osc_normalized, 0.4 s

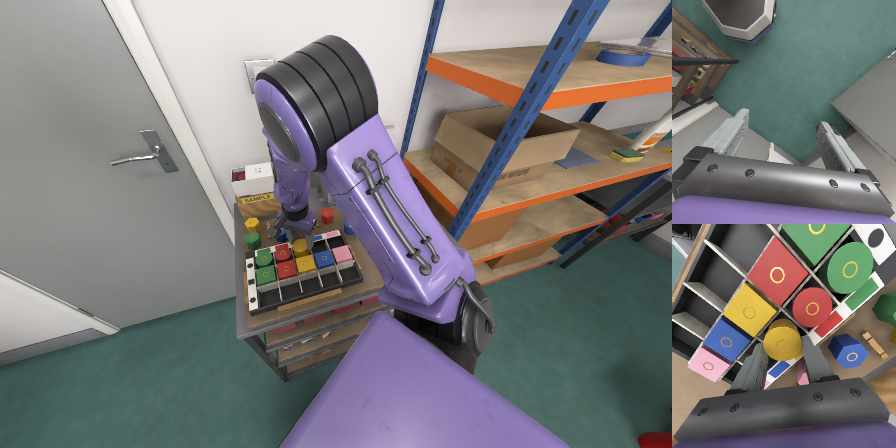R 458 -328 843, 0 0 -100, 94 35 0, 49. L 429 402 1100, 0 0 -100, 0 100 0, 94. Base. Head -50 47. Camera 101 -62 1379, 44 -53 -73, -77 -64 0

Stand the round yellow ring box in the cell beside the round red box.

[0.000, 0.002, -0.064, 0.000, 0.000, 0.000, 0.07, 0.000, 0.000, 0.000, 0.000, 0.000, 0.000, -1.00, 0.000, 0.000, 0.000, 0.000, 0.000]
